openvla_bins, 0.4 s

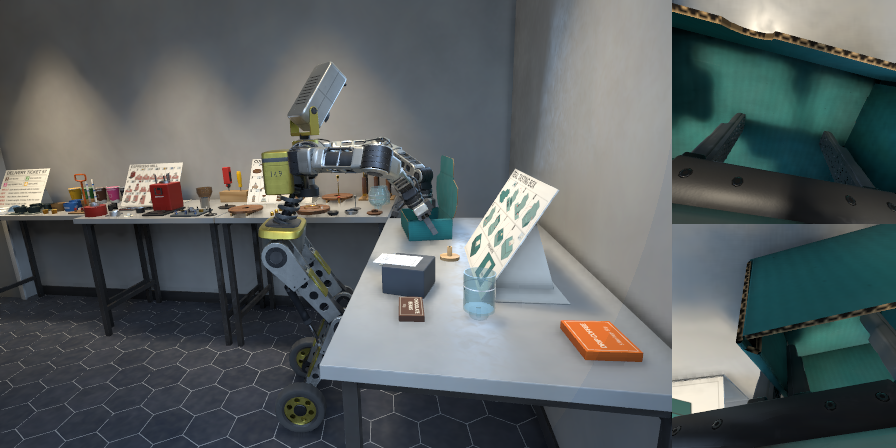R 359 25 1455, 56 81 17, 4 -23 97, 8. L 356 10 1607, 6 97 23, 4 -23 97, 91. Base. Camera 418, -6 -97 -23

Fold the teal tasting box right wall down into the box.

128 137 130 128 128 129 18 128 128 128 128 128 128 211 128 128 128
